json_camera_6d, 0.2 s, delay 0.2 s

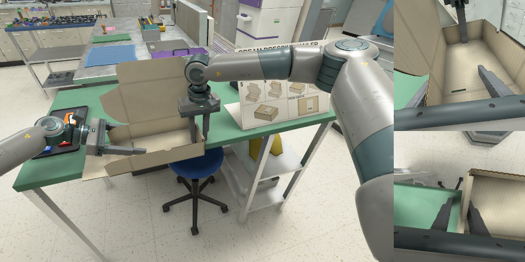R 7 24 701, 0 76 65, -96 18 -21, 34. L -197 36 679, 87 14 47, 27 66 -70, 90. Base. Camera 490, 0 -76 -65
{"right": {"position": [0.007, 0.024, 0.701], "rotation": [0.276, 0.627, -0.728, -0.961, 0.184, -0.206], "gripper": 0.034}, "left": {"position": [-0.197, 0.036, 0.679], "rotation": [0.410, -0.735, -0.540, 0.272, 0.664, -0.697], "gripper": 0.090}, "base": [0.000, 0.000, 0.000]}

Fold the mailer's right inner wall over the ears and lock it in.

{"right": {"position": [-0.001, 0.000, 0.677], "rotation": [0.268, 0.626, -0.733, -0.963, 0.176, -0.203], "gripper": 0.036}, "left": {"position": [-0.196, 0.047, 0.686], "rotation": [0.437, -0.716, -0.545, 0.263, 0.681, -0.684], "gripper": 0.090}, "base": [0.000, 0.000, 0.001]}
